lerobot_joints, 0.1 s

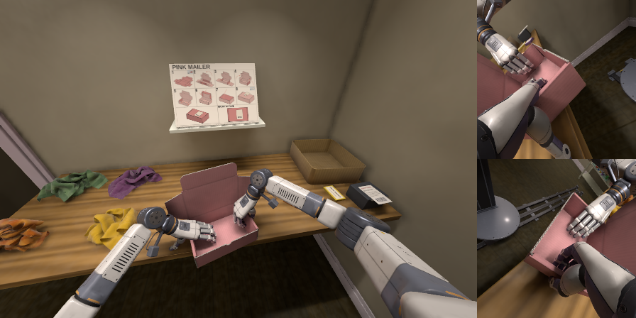R joints 56 30 -63 78 82 -81 -65, 548 -129 855, 6 -21 -98, -25 94 -21, 16, tips 15 33 123, 21 64 124, 4 65 124, -12 64 121, -27 68 109. L joints 29 25 -33 89 68 -80 -59, 504 102 817, 2 -2 -100, -2 100 -2, 96, tips 15 37 106, 21 -130 107, 4 -130 107, -12 -131 104, -31 -125 84. Torso joints 729. Base. Camera 134 -16 1461, 82 -14 -55, -17 -98 0
{"right_j1.pos": 55.9, "right_j2.pos": 29.9, "right_j3.pos": -62.8, "right_j4.pos": 78.3, "right_j5.pos": 82.2, "right_j6.pos": -80.9, "right_j7.pos": -65.5, "right_grip.pos": 17, "right_thumb_x.pos": 15.0, "right_thumb_y.pos": 33.3, "right_thumb_z.pos": 122.7, "right_index_x.pos": 20.6, "right_index_y.pos": 63.7, "right_index_z.pos": 123.9, "right_middle_x.pos": 3.9, "right_middle_y.pos": 64.7, "right_middle_z.pos": 123.7, "right_ring_x.pos": -12.3, "right_ring_y.pos": 64.2, "right_ring_z.pos": 121.0, "right_little_x.pos": -27.3, "right_little_y.pos": 67.7, "right_little_z.pos": 109.3, "left_j1.pos": 28.7, "left_j2.pos": 25.1, "left_j3.pos": -33.2, "left_j4.pos": 89.3, "left_j5.pos": 67.8, "left_j6.pos": -79.7, "left_j7.pos": -58.9, "left_grip.pos": 100, "left_thumb_x.pos": 15.1, "left_thumb_y.pos": 37.0, "left_thumb_z.pos": 106.0, "left_index_x.pos": 20.9, "left_index_y.pos": -129.5, "left_index_z.pos": 107.0, "left_middle_x.pos": 4.1, "left_middle_y.pos": -130.5, "left_middle_z.pos": 107.4, "left_ring_x.pos": -12.5, "left_ring_y.pos": -130.6, "left_ring_z.pos": 104.4, "left_little_x.pos": -30.6, "left_little_y.pos": -124.9, "left_little_z.pos": 83.6, "t1.pos": 729.5, "forward.pos": 0.0, "left.pos": 0.0, "turn_left.pos": 0.0}

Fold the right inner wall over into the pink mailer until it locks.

{"right_j1.pos": 56.1, "right_j2.pos": 29.6, "right_j3.pos": -62.7, "right_j4.pos": 77.2, "right_j5.pos": 82.5, "right_j6.pos": -81.0, "right_j7.pos": -66.1, "right_grip.pos": 0, "right_thumb_x.pos": 18.0, "right_thumb_y.pos": 56.6, "right_thumb_z.pos": 113.3, "right_index_x.pos": 20.6, "right_index_y.pos": 50.7, "right_index_z.pos": 119.9, "right_middle_x.pos": 3.9, "right_middle_y.pos": 58.9, "right_middle_z.pos": 121.8, "right_ring_x.pos": -12.2, "right_ring_y.pos": 62.3, "right_ring_z.pos": 120.3, "right_little_x.pos": -27.6, "right_little_y.pos": 65.5, "right_little_z.pos": 109.3, "left_j1.pos": 29.5, "left_j2.pos": 24.5, "left_j3.pos": -35.6, "left_j4.pos": 87.6, "left_j5.pos": 64.7, "left_j6.pos": -80.6, "left_j7.pos": -57.9, "left_grip.pos": 100, "left_thumb_x.pos": 14.6, "left_thumb_y.pos": 36.0, "left_thumb_z.pos": 106.0, "left_index_x.pos": 21.5, "left_index_y.pos": -130.2, "left_index_z.pos": 107.2, "left_middle_x.pos": 4.2, "left_middle_y.pos": -120.0, "left_middle_z.pos": 114.9, "left_ring_x.pos": -12.4, "left_ring_y.pos": -131.2, "left_ring_z.pos": 104.0, "left_little_x.pos": -30.2, "left_little_y.pos": -125.5, "left_little_z.pos": 83.4, "t1.pos": 728.4, "forward.pos": 0.0, "left.pos": 0.1, "turn_left.pos": 0.0}
